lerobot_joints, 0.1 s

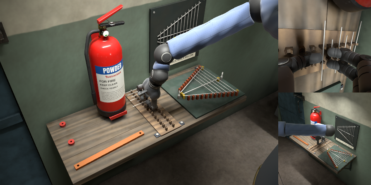R joints 67 75 -95 108 -52 -38 150, 675 -622 32, 36 -27 -89, 72 -52 45, 9, tips 0 -17 158, 15 15 160, -15 15 160. Torso joints 726. Base. Camera 289 333 925, 31 -71 -63, -92 -39 -2
{"j1.pos": 67.4, "j2.pos": 75.4, "j3.pos": -95.0, "j4.pos": 107.6, "j5.pos": -52.4, "j6.pos": -37.7, "j7.pos": 149.6, "grip.pos": 6, "thumb_x.pos": 0.0, "thumb_y.pos": -16.6, "thumb_z.pos": 158.4, "index_x.pos": 15.2, "index_y.pos": 15.0, "index_z.pos": 159.8, "middle_x.pos": -15.2, "middle_y.pos": 15.3, "middle_z.pos": 160.2, "t1.pos": 726.0, "forward.pos": 0.0, "left.pos": 0.0, "turn_left.pos": 0.0}

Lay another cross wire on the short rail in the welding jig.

{"j1.pos": 67.0, "j2.pos": 75.3, "j3.pos": -95.1, "j4.pos": 107.4, "j5.pos": -51.6, "j6.pos": -37.8, "j7.pos": 149.2, "grip.pos": 6, "thumb_x.pos": 0.0, "thumb_y.pos": -16.1, "thumb_z.pos": 158.2, "index_x.pos": 15.2, "index_y.pos": 15.0, "index_z.pos": 159.7, "middle_x.pos": -15.2, "middle_y.pos": 15.8, "middle_z.pos": 160.1, "t1.pos": 726.0, "forward.pos": 0.1, "left.pos": 0.0, "turn_left.pos": 0.0}
